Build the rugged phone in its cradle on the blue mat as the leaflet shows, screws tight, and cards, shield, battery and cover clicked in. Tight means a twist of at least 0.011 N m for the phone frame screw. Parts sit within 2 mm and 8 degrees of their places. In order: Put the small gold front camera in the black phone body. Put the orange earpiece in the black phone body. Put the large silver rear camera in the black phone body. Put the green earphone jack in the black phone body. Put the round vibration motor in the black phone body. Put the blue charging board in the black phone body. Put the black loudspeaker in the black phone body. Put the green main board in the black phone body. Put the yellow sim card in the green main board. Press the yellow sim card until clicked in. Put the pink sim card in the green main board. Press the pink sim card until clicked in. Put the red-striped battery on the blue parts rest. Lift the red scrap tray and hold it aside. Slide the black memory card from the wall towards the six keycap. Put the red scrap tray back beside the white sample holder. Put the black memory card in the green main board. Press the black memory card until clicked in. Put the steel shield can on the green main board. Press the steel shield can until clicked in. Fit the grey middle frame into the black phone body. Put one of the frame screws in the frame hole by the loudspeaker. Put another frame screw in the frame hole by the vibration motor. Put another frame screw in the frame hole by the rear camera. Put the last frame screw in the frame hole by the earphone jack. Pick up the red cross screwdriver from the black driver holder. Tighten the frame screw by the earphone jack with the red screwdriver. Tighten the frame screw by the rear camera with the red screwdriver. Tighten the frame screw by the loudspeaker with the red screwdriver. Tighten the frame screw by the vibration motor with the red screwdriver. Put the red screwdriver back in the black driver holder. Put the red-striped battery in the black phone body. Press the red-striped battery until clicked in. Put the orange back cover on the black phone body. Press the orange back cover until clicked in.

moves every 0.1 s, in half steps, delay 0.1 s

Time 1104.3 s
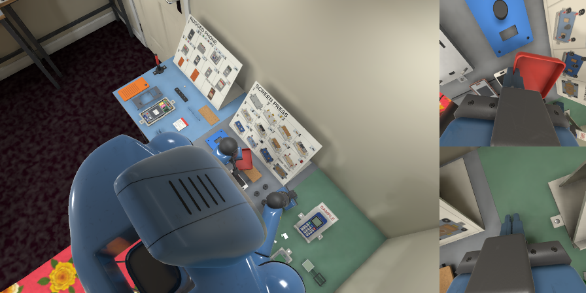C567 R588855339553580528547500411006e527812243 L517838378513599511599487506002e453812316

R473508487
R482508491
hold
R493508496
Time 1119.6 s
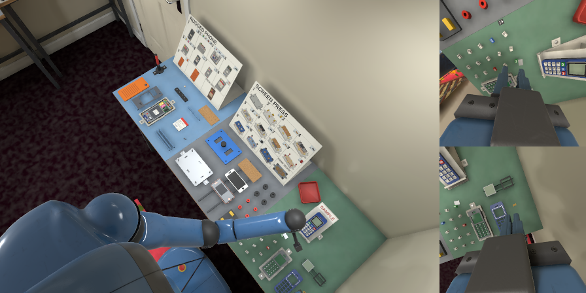C567 R581822233538590519545500411006e487799188 L567831298500600500600500508022e484783284

hold
hold
hold
hold
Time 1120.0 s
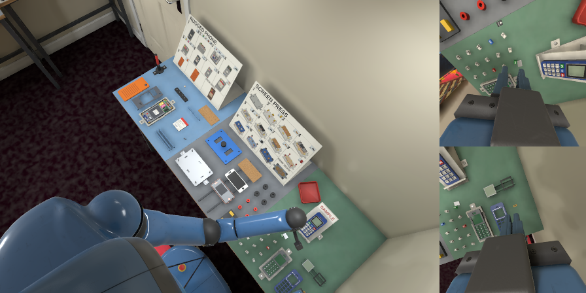C567 R581822233538590519545500411006e487799188 L567831298500600500600500508022e484783284

hold
hold
hold
R496498495 L492500502510512499485 B500500500
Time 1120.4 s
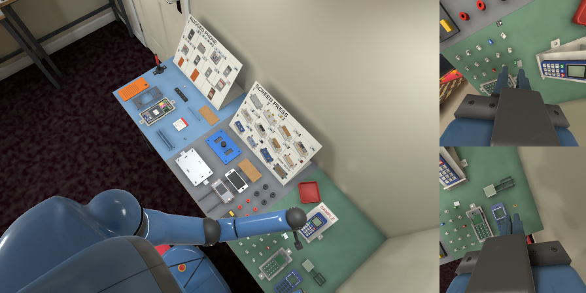C567 R582823234538591519545500411006e487799188 L568832299500600500600500508022e484783284

L484502513517528500500
L480508530526542498500
L474516545533552493500
L467524560536556490500
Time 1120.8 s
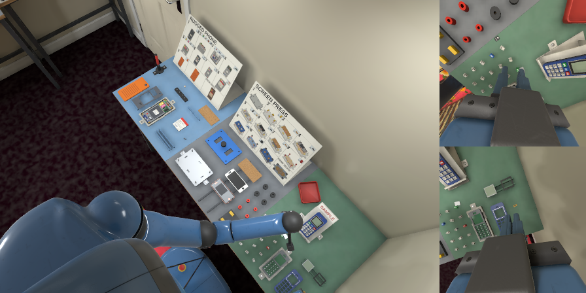C567 R581822234538590519545500411006e487799188 L565833304503599515599499483016e481785283

L463532566537558489500
L466546561536558483500
L474556550531556480500
L485556529527552477500
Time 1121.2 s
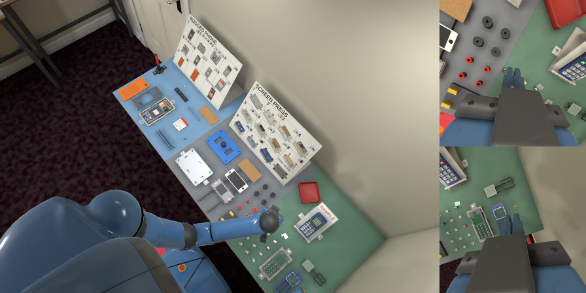C567 R581822234538591519545500411006e487799188 L558841318525591534582500443005e462794282

L497550512523546477500
L502538501514530486500
L501524498506512494500
L501512496501504498500
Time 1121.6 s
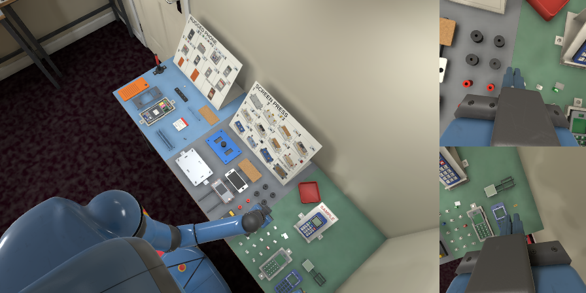C567 R581822234538590519545500411006e487799188 L557850322545581537562500422005e447799281

hold
hold
hold
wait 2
L500500493
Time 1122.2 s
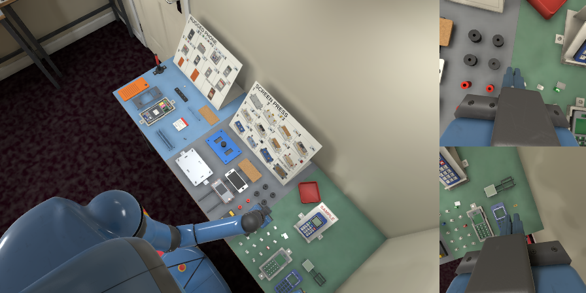C567 R581822234538590519545500411006e487799188 L557851321546581536562500421005e447799281

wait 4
L498502496
hold
hold
hold
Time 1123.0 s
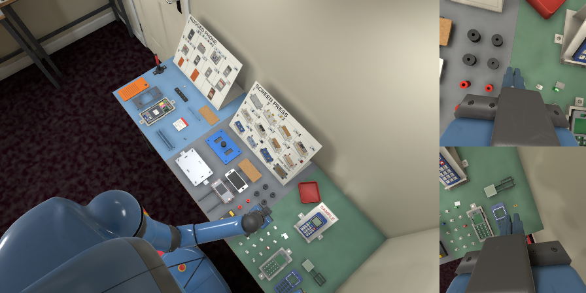C567 R581822234538590519545500411006e487799188 L557851321546581536562500421005e447799281

L498504496
L498508496
L499514497
L499518497
L498516496
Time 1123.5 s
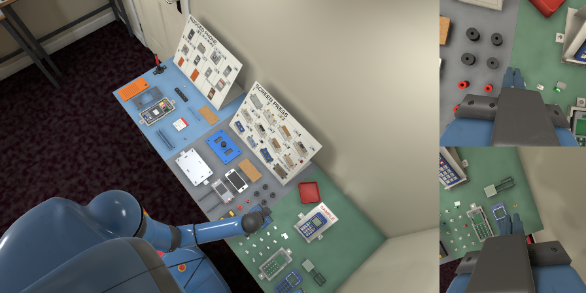C567 R581822234538590519545500411006e487799188 L557853321546581536562500421005e447799281

L498510496
hold
hold
hold
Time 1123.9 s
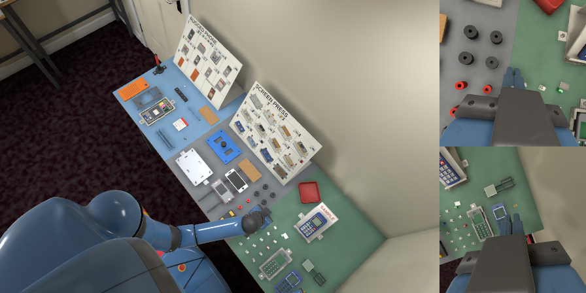C567 R581822234538590519545500411006e487799188 L557854321546581536562500421005e447798281

L494506494
L488508489500500500500
L478508483500498500500
L470508477
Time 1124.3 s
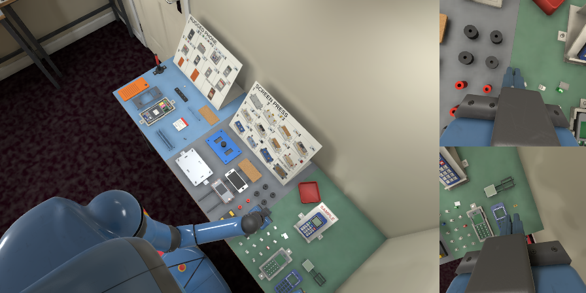C567 R582822234538591519545500411006e487799188 L557854321547580537562500421005e446799281

L467508473499498502500
L469508474
L471508475
L469508474
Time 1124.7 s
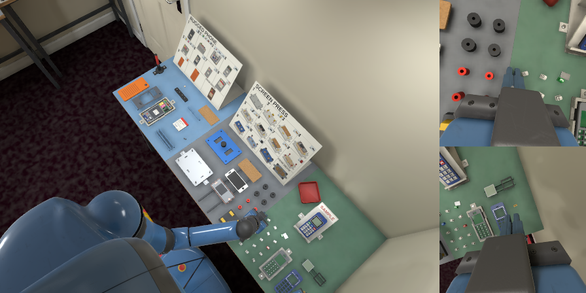C567 R581822234538590519545500411006e487799188 L551854316547580537563500422005e440800279

L467508473
L467508473
L469508474
L469508474
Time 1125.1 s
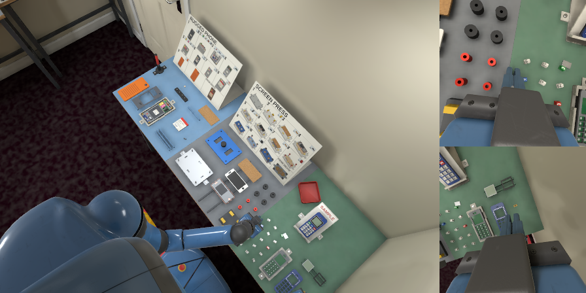C567 R581822234538590519545500411006e487799188 L546854312547580537563499422005e434800278

L469508474
L469508474
L469508474499502502500
L469508474
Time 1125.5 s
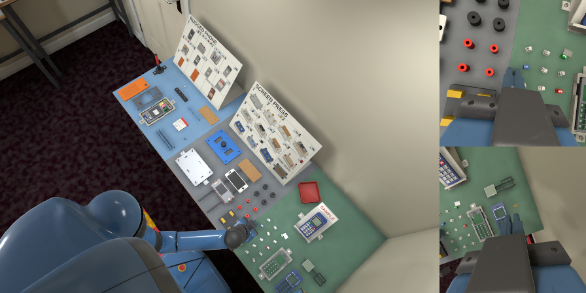C567 R581822234538590519545500411006e487799188 L540854307547580537563499422005e428800278

L476508479501502503500
L481508485
hold
hold
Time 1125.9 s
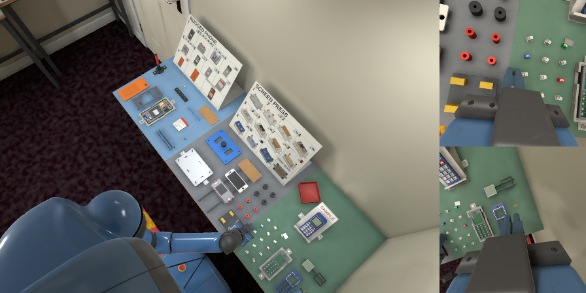C567 R581822234538590519545500411006e487799188 L536854304547580537562500421005e424800278

hold
L491508492
L487508487
L479508481
L473508479
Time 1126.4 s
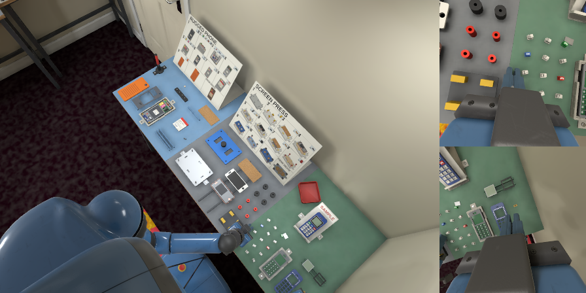C567 R581822234538590519545500411006e487799188 L535854303547580537562500421004e423800278

L471508478
L472508477
L471508475
L469508474
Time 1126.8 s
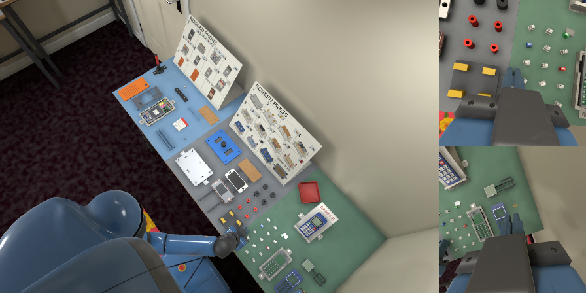C567 R581822234538590519545500411006e487799188 L530854299547580537562500421004e418799278

L469508474
L471508475
L471508475
L469508474
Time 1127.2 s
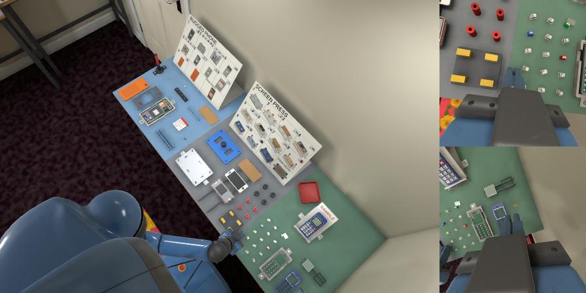C567 R581822234538590519545500411006e487799188 L525854295547580537562500421005e413798280

L471508475
L472508477
L477508480
L482508483
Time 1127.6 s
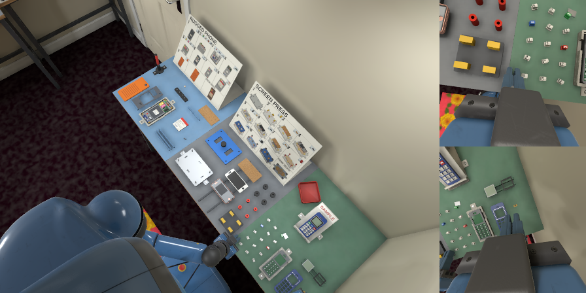C567 R581822234538591519545500411006e487799188 L520854291547580537562500421005e409797282

hold
hold
hold
hold
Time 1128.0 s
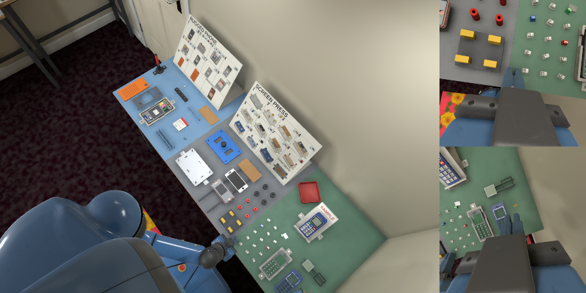C567 R581822234538590519545500411006e487799188 L518854290547580537562500421005e408797283

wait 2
L491508492
L487508487
L486508486
L486508488
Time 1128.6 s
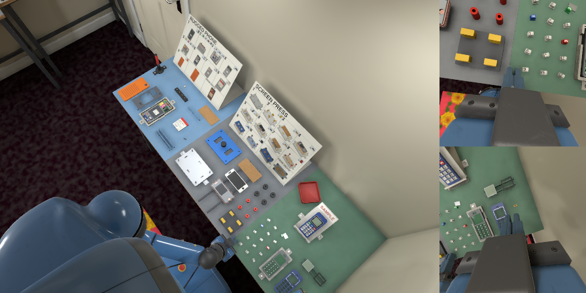C567 R581822234538590519545500411006e487799188 L517854289547580537562500421005e408797284

L489508491
hold
L491508492
hold
hold
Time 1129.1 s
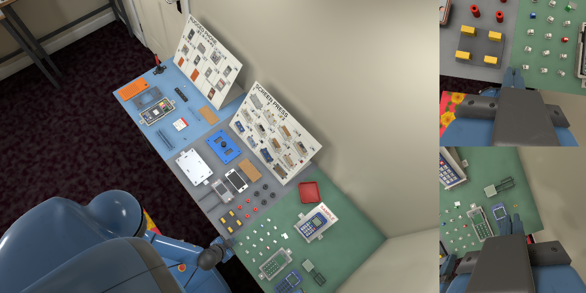C567 R581822234538591519545500411006e487799188 L516854288547580537562500421005e407797284

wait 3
L491508492
hold
L491508492
hold
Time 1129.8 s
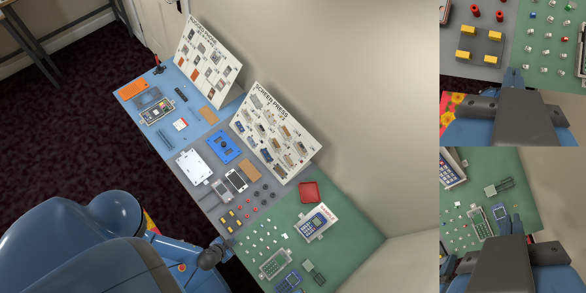C567 R581822234538591519545500411006e487799188 L516854288547580537562500421005e407797284

hold
hold
hold
hold
hold
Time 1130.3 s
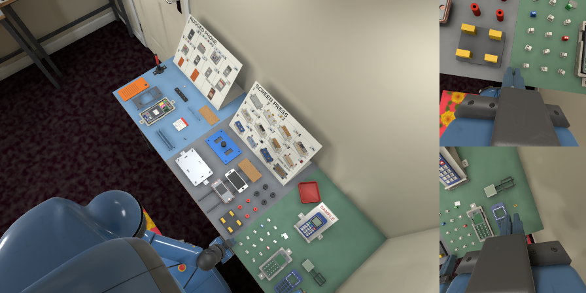C567 R581822234538590519545500411006e487799188 L516855288547580537562500421005e407797285

hold
L498508496
L501506498
L503500499
L501494498498500503511
L492498490487500515500
